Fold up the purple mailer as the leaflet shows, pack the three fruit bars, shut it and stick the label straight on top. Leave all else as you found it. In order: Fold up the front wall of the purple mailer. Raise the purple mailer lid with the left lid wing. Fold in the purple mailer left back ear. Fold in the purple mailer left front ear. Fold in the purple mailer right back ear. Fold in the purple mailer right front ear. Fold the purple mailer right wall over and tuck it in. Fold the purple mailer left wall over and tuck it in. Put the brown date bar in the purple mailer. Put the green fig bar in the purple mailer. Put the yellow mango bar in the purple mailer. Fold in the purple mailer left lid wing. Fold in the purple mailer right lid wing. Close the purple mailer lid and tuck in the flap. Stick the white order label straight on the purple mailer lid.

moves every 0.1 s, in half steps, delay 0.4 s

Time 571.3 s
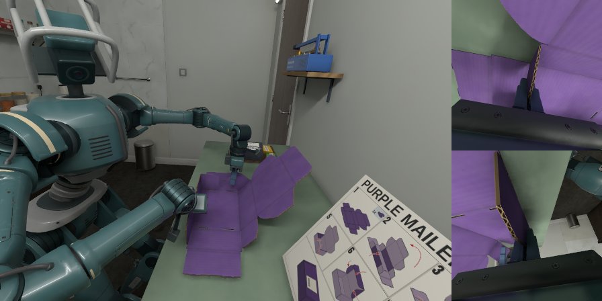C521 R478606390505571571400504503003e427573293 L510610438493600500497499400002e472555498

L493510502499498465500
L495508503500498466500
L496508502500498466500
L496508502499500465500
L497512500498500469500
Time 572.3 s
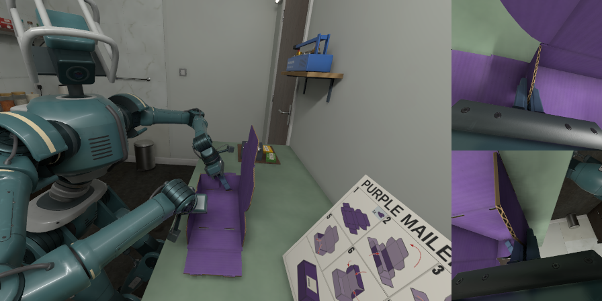C521 R478606390505570571400504503003e427573293 L507615438551586498497500400002e463558512

R500502500500502503523
hold
hold
hold
hold
hold
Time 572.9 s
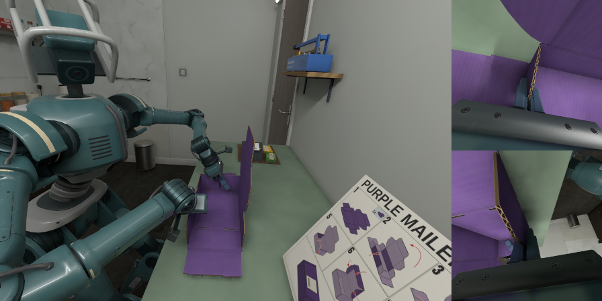C521 R478606390505571571400504504009e427573293 L507615438553585498497500400002e463559512

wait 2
R501498498
R500486487
R499472476
R500460463
R499456455498498499500
R511458441500494494500
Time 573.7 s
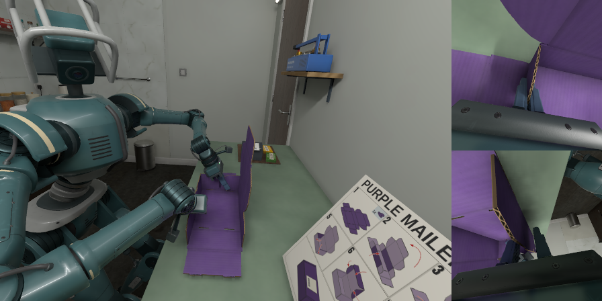C521 R478606390505570571400503504026e427573293 L507615438553585498497500400002e463559512

R526468433500484487500
R555480429504470474500
R576490436504458464500
R558496463502470473500
hold
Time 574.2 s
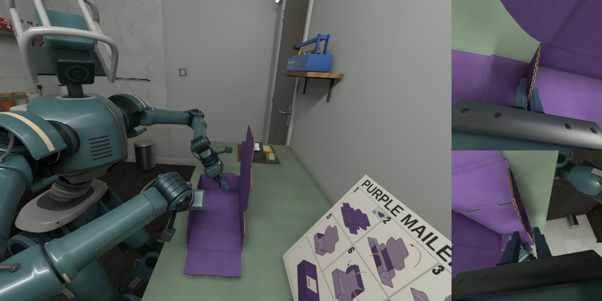C521 R478596379505571571400505503026e422568288 L507615438553585498497500400002e463559512

R503500500500498497500
hold
hold
R530514465503488487474e503502503
R560526430505476473500e512508510
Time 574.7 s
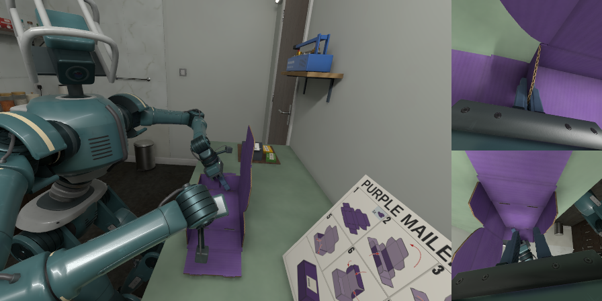C521 R490593367502568573405525480026e424568290 L507615438553585498497500400002e463559512

R582536420506472468500e532512524
R590538437505474470500
R601542462499480476500
R607544486494484479500
R597542509492488485500
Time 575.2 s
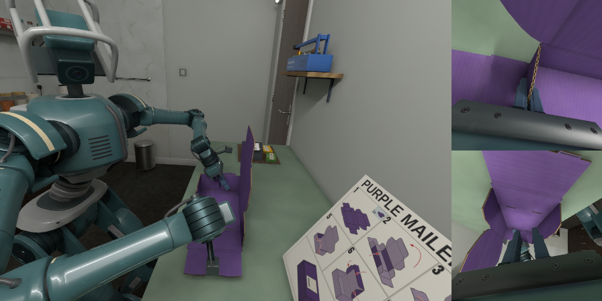C521 R496595359502566575410534473017e425569291 L507615438553585498497500400002e463559512

R585538520491492489500
R564530539492492491500
R534520565496490486500
R493514573499486483500
R454510550501482477500
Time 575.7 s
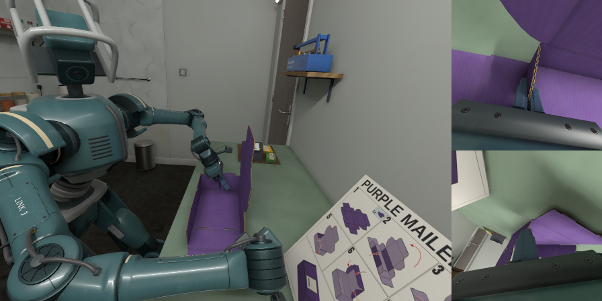C521 R520606351502565576425551458000e444570308 L507615438553585498497500400002e463559512

R431506528501482472500
R424502522499486467500
R423500529494492464500
R435500545491504458500
R449500559487516457500
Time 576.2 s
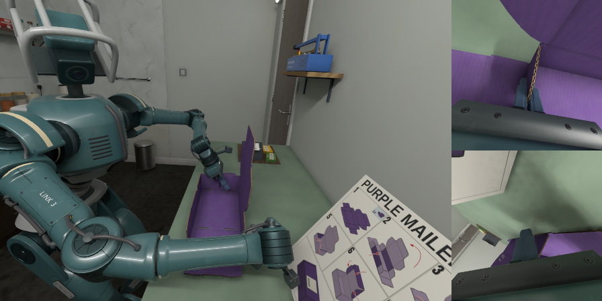C521 R524611364502567574438559448000e448573315 L507615438553585498497500400002e463559512

R469496573482526469500
R486496578483534483500
R511496570488538495500
R529500556492538503500
R540500539495532506500
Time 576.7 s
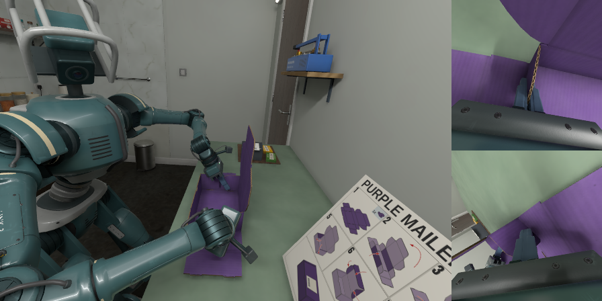C521 R507611373526569568462572442000e429578297 L507615438553585498497500400002e463559512

R539500525499522504500
R525502511
R504500501500500500500
R470500483501486498500
R442500464503472497500
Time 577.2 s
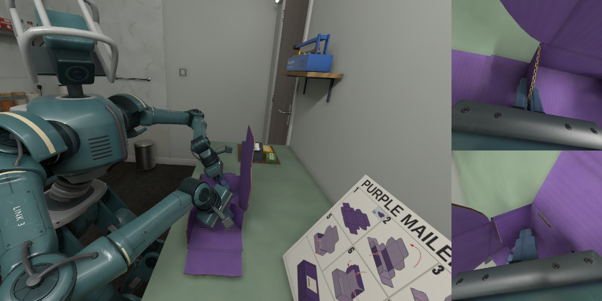C521 R510611389548574548448568448000e437579305 L507615438553585498497500400002e463559512

R424504441503454497500
R425506428505438497500
R438504416504432498500
R450500410503434497500
R451498406501440498500
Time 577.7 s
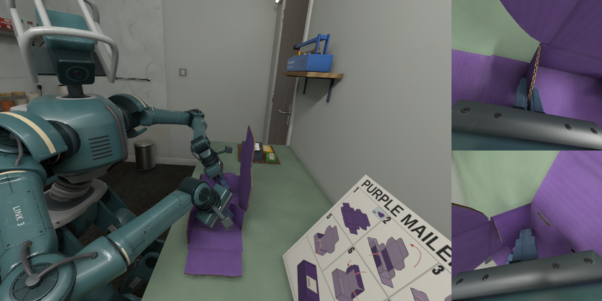C521 R507611387545573551451568446000e434578301 L507615438553585499497500400002e463559512

R450498402502448501500
R436498411502468501500
R419500428500486500500
R409502475
R416504528
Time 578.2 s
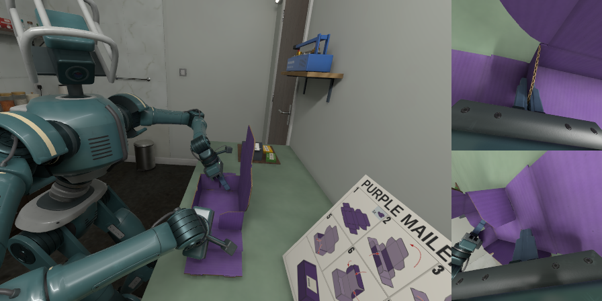C521 R490611366513571569488571430000e419573289 L507615438553585498497500400002e463559512

R451506566
R496506578
R539502562
R568498534
R579496518e569516533
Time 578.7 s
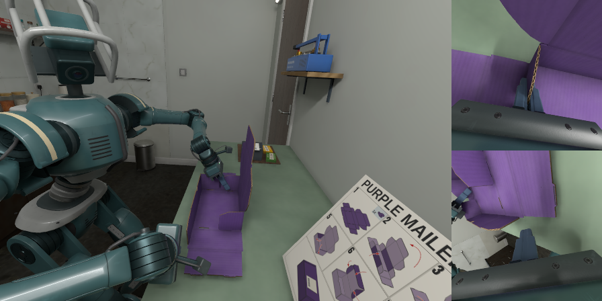C521 R470611354503571571499571429000e403567281 L507615438553585498497500400002e463559512

R577496524e568514537
R566496540e564512539
R551498557e560510541
R529500567
R511500570
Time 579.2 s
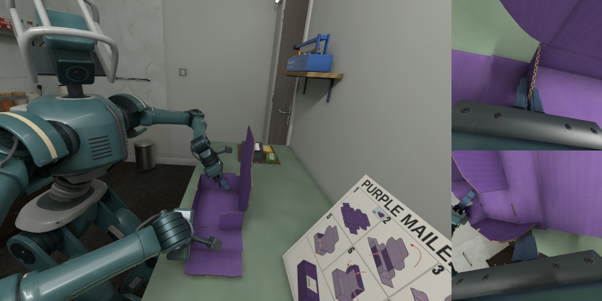C521 R480611367502571571498571429000e416573287 L507615438553585499497500400002e463560512

R490500565
R472500555
R465502538502500501500
R468504525
R482504511
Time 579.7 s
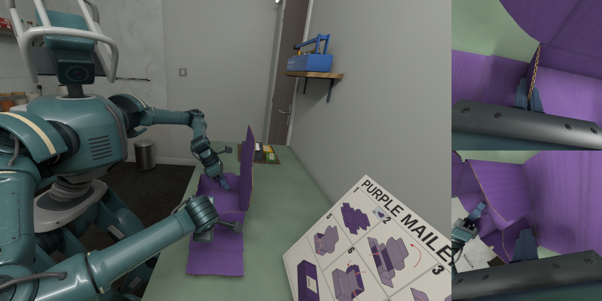C521 R490610382502571570498571429000e430576297 L507615438553585499498500400002e463559512

R498502499
R526502467
R548502431
R549502402498500499500
R534500389496500499500
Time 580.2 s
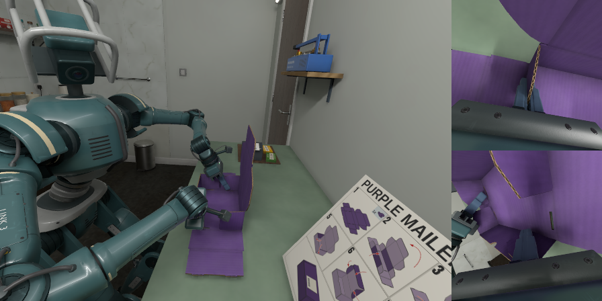C521 R483611391502571571498571429000e430578298 L507615438553585499498500400002e463559512

R529494388479500500500
R535482391459500502500
R533484394441500502500
R524494392431500501500
R514516391428500502500
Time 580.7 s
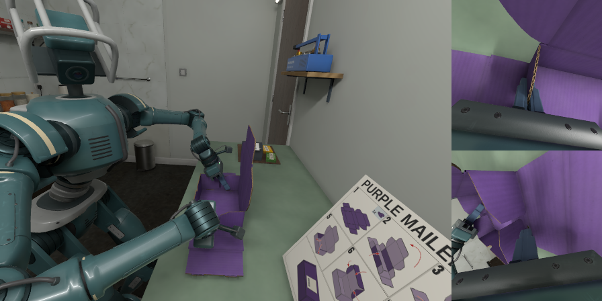C521 R492611373502571570498570429000e427576294 L507615438553585499498500400002e463559512

R506534395429500503500
R501530428449500501500
R502514470
hold
hold
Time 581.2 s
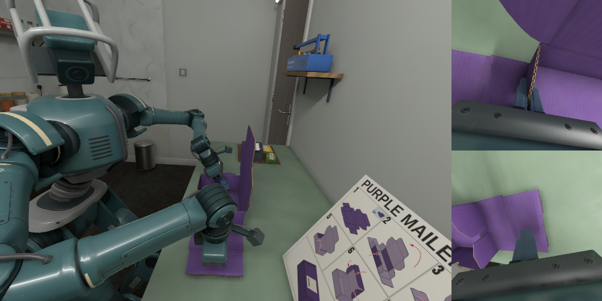C521 R498609344501596528498528404000e432564294 L507615438553585499498500400002e463559512

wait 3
R502502501
hold
R502502501
hold
hold
R505518504496500499500
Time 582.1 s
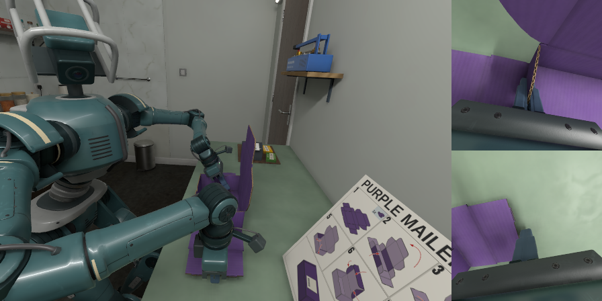C521 R498613335500600506498506400000e433562294 L507615438553585499498500400002e463559512

R508532509492498501500
R508532512492498501500
R504520511
R502512513497500500500
R502510520
R502506523
R502500520e502496501
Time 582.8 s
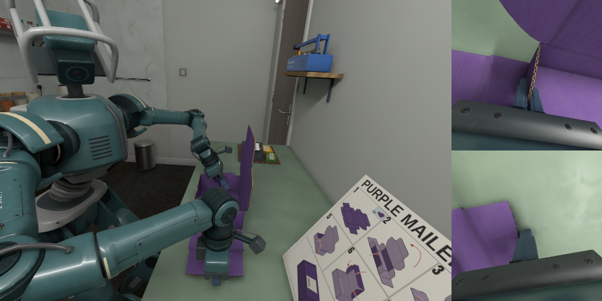C521 R499617336500600501498501400000e435563296 L507615438553585499498500400002e463559512

R501492517e504490501
R500480518
R500468521506498500500
R501462527510498501500
R503460534521500500500
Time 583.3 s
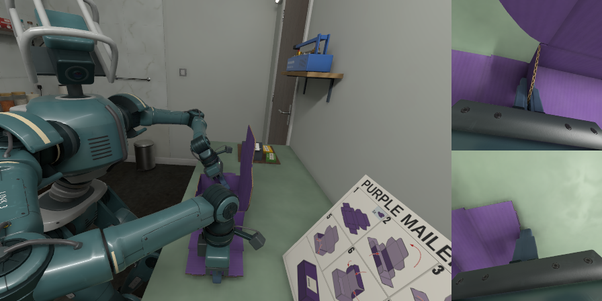C521 R499617338500600499498499400000e436563297 L507615438553585499498500400002e463559512

R501462543537500500500
R501474548557498498500 L500518497498502496500
R501488551572498498500
R501504548572500498500
R502516541564502499500
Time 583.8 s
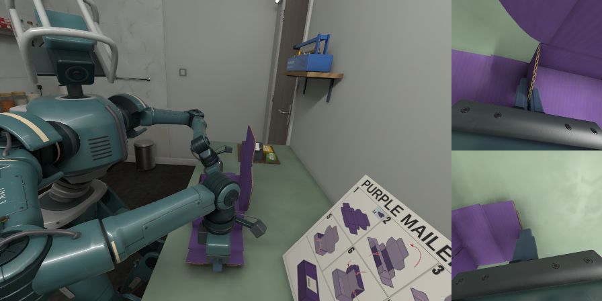C521 R499609341500600504498504400000e437560297 L507615439553585499498500400002e463560512

R502532528540500500500
R503542521518500500500
R501544517
R502540510
R502510504
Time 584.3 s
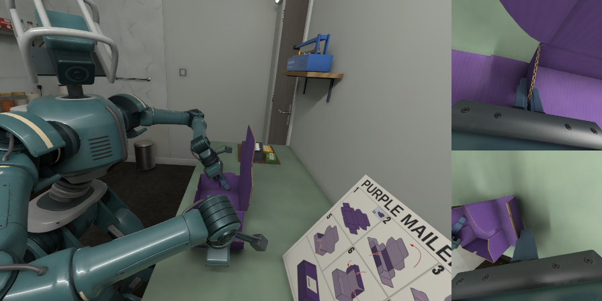C521 R499607351501583555498555417000e429568293 L507615439553585499498500400002e463560512

R503486503
R501466508
R501458517
R502456525
R502460528
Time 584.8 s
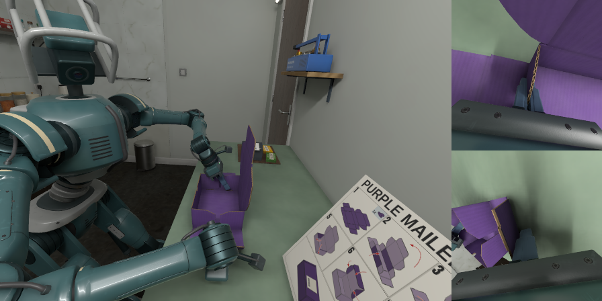C521 R499615354501579562498562421000e428573294 L507615439553585499498500400002e463560512

R502476520
hold
hold
hold
R500492521500500500540
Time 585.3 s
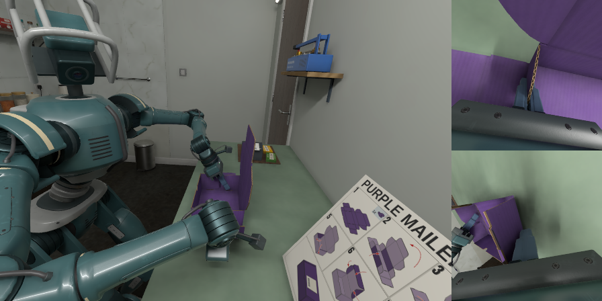C521 R499604358501579562498562421000e430569294 L507615439553585498498499400002e463560513

R499482538500500500540
R497478550502498501540
R494486550502498501540
R494494553500500500533
R494500553497500500500 L500518500
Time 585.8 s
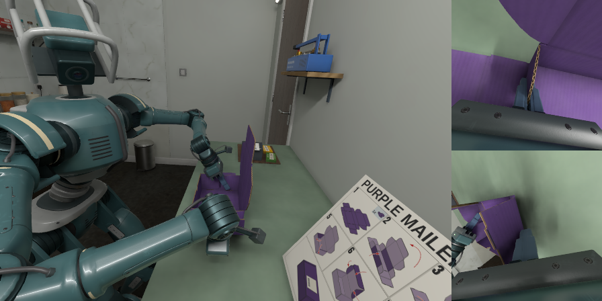C521 R499603360502579562498562421000e431569295 L507615439553585499498500400002e463560512

R496502554493500502500
R499504554483498501500
R501510551462498499500
R505522544439500495500
R514532527426504482500e565442569
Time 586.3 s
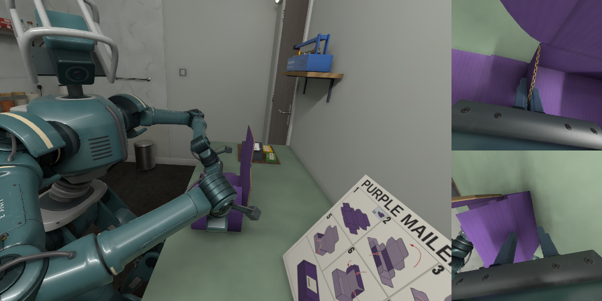C521 R498599373502579562498562421044e436569298 L507615438553585498497500400002e463560512

R523540509427508469500
R529544493447510457500
R533544486470508448500
R532528480488504434500
R527510481496502428500
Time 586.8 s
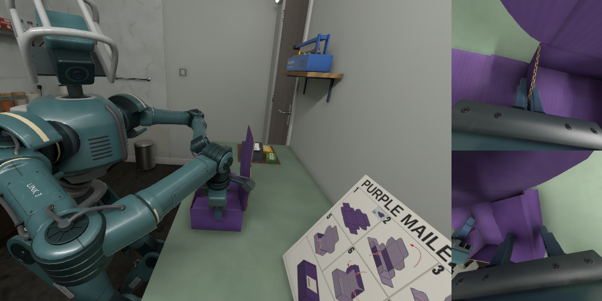C521 R499602384507596527500527404051e449560311 L507615438553585499498500400002e463560512

R515498489500500450500
hold
R506500500
hold
R504502498499500502460
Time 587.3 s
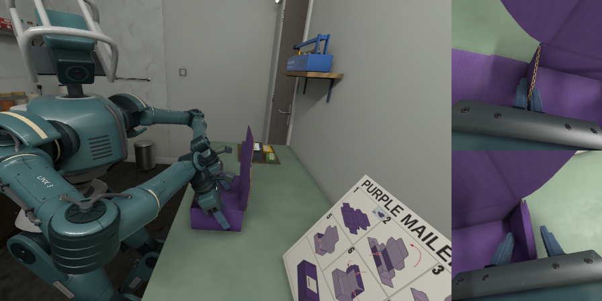C521 R506609381555584499498500400051e449560311 L507615438553585499498500400002e463559512

R503502500499500502460
R501502498498500499460
R503500497498500499463
hold
hold
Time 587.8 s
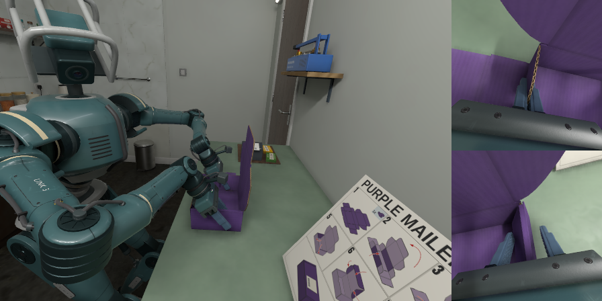C521 R507609380561579500498501400046e448561310 L507615438553585499498500400002e463559512

R504504495
hold
hold
hold
R500506503497496497509
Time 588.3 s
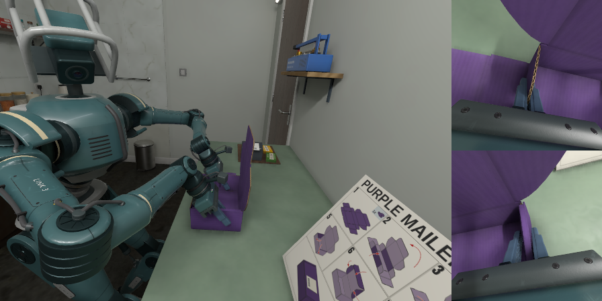C521 R507608380562579500498502400017e448561310 L507615438553585498497500400002e463559512

R500508500491496495500
R500510497485496495500
R501508496485498495500
R501510493484500497500
R500514494484500500500
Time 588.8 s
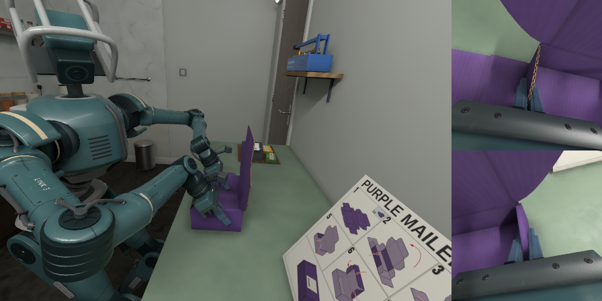C521 R507608379562578497497498400010e449560310 L507615438553585499498500400002e463559512

R501518496489500501500
R500524497
R500526497
R498530496
R500532494
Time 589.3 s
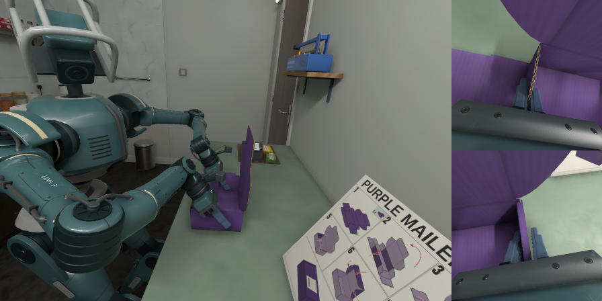C521 R507610378564576487498485401019e451560314 L507615438553585499498500400002e463559512

R501536496
R501538496
R501538496
R501538496
hold
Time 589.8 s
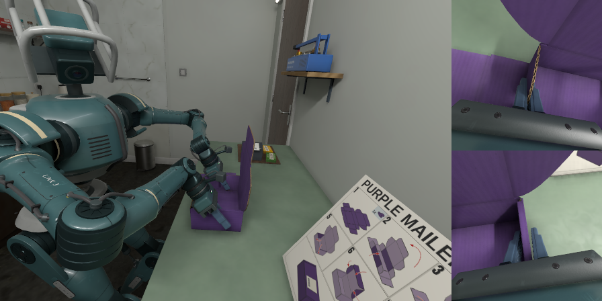C521 R507610378563576487499484401019e451560314 L507615438553585499498500400002e463559512

hold
R501534498502500494482 L500518500500502497534
R503532500510500495500
R503528503514502493500
R503526503512500492500 L500514500500500497500
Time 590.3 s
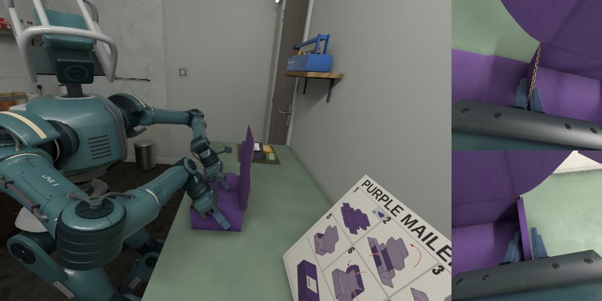C521 R507611379562577487499485401018e451560314 L507615438553585499498500400002e463559512

R502524504509498492500 L500502500
R503522505509498492500 L498488496
L498478475500502503500
L501476453499502507500
L506486437
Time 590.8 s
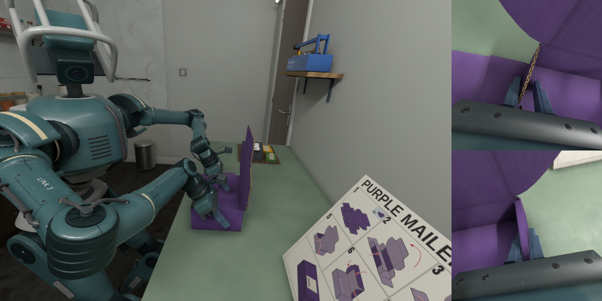C521 R507611379562579495497496400010e449561311 L507615438553585498497500400029e463560512

L514496431500500503500
L526500438
L535500456
L527502478
L510500495499500502500
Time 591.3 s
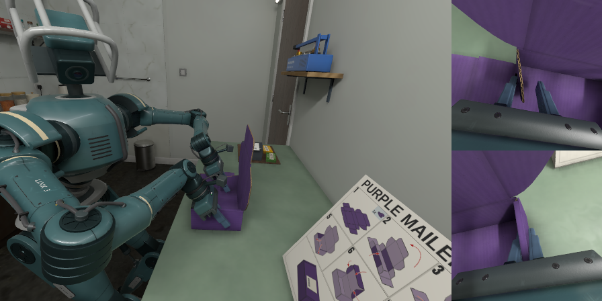C521 R507611380562579498498499400009e448561310 L507611431550586498497500400037e468558506

L489486519499500507500
L474466543501500517500
L476438559502500531500
L489420559502502538500
L498442540499502528500
